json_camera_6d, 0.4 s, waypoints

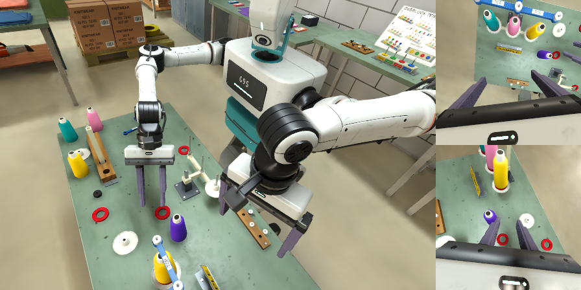R -190 165 686, -2 97 23, -100 0 -9, 45. L 70 169 478, -6 71 70, -79 -47 40, 128. Base. Camera 1499, 6 -71 -70
{"right": {"position": [-0.190, 0.165, 0.686], "rotation": [0.093, 0.228, -0.969, -0.995, 0.001, -0.095], "gripper": 0.045}, "left": {"position": [0.070, 0.169, 0.478], "rotation": [-0.611, 0.527, -0.590, -0.789, -0.465, 0.401], "gripper": 0.128}, "base": [0.000, 0.000, 0.000]}

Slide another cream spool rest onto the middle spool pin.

{"right": {"position": [-0.292, 0.275, 0.717], "rotation": [0.028, 0.134, -0.991, -0.998, -0.048, -0.035], "gripper": 0.045}, "left": {"position": [0.070, 0.169, 0.478], "rotation": [-0.611, 0.528, -0.589, -0.789, -0.465, 0.401], "gripper": 0.128}, "base": [0.000, 0.000, 0.000]}
